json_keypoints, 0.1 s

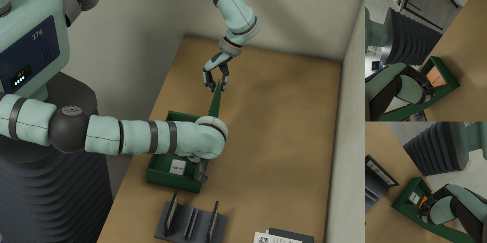R 496 93 172, 20 38 -90, -97 -2 -23, 0, tips 12 33 104, 17 44 105, 4 45 105. L 413 349 171, 39 -20 -90, 81 54 23, 0, tips 13 -32 104, 17 -42 104, 3 -45 105. Base. Camera 886 -585 1211, -35 56 -75, 84 54 0
{"right": {"points": [471.1, 47.4, 279.8, 505.4, 93.7, 174.1, 485.9, 93.3, 169.4], "thumb": [12.5, 32.6, 103.9], "index": [16.7, 43.5, 104.5], "middle": [4.0, 45.4, 105.0]}, "left": {"points": [366.9, 372.9, 279.0, 421.6, 354.6, 173.2, 405.4, 343.7, 168.7], "thumb": [12.7, -31.6, 103.7], "index": [17.2, -42.4, 104.0], "middle": [3.1, -45.2, 105.3]}, "base": [0.0, 0.0, 0.000]}

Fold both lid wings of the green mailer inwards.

{"right": {"points": [470.8, 47.9, 280.1, 505.7, 93.9, 174.4, 486.0, 93.6, 169.7], "thumb": [14.3, 47.9, 97.8], "index": [16.6, 35.8, 101.4], "middle": [4.1, 41.3, 103.2]}, "left": {"points": [366.7, 372.5, 279.2, 421.5, 354.7, 173.5, 405.4, 343.6, 168.9], "thumb": [14.7, -45.0, 98.5], "index": [16.9, -36.0, 101.1], "middle": [3.6, -39.5, 102.4]}, "base": [-0.1, 0.1, 0.000]}
